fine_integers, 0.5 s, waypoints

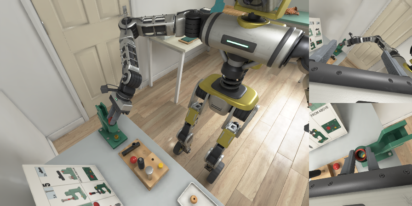R 522 -274 178, 58 -14 -80, -23 -97 0, 26. L 359 226 529, 25 -97 -7, -88 -25 41, 110. Camera 684 157 700, -50 -50 -71, -70 71 -1
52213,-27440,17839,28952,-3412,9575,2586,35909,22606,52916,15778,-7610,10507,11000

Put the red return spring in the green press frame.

52448,-27521,17512,29945,-3543,6774,147,35904,22609,52916,15776,-7610,10508,11000
